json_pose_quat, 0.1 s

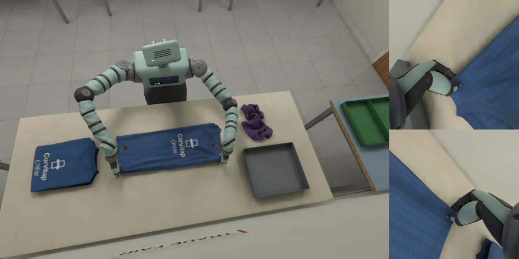R 675 -322 27, 6 0 -100, 100 0 6, 2, tips 14 35 103, 17 49 106, 2 49 105. L 677 290 30, -35 0 -94, -94 0 35, 0, tips 15 -38 102, 17 -50 106, 5 -48 105. Base. Camera 957 3 1202, -38 12 -92, 16 99 6
{"right": {"position": [0.675, -0.322, 0.027], "rotation": [0.022, 0.707, 0.706, 0.023], "gripper": 0.002, "thumb": [0.014, 0.035, 0.103], "index": [0.017, 0.049, 0.106], "middle": [0.002, 0.049, 0.105]}, "left": {"position": [0.677, 0.290, 0.030], "rotation": [0.125, 0.695, -0.698, -0.123], "gripper": 0.000, "thumb": [0.015, -0.038, 0.102], "index": [0.017, -0.050, 0.106], "middle": [0.005, -0.048, 0.105]}, "base": [0.000, 0.000, 0.000]}

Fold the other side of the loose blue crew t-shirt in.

{"right": {"position": [0.677, -0.323, 0.028], "rotation": [0.027, 0.707, 0.706, 0.027], "gripper": 0.000, "thumb": [0.017, 0.059, 0.090], "index": [0.017, 0.030, 0.096], "middle": [0.004, 0.039, 0.100]}, "left": {"position": [0.679, 0.290, 0.030], "rotation": [0.118, 0.696, -0.699, -0.118], "thumb": [0.016, -0.058, 0.091], "index": [0.016, -0.030, 0.097], "middle": [0.004, -0.040, 0.101]}}
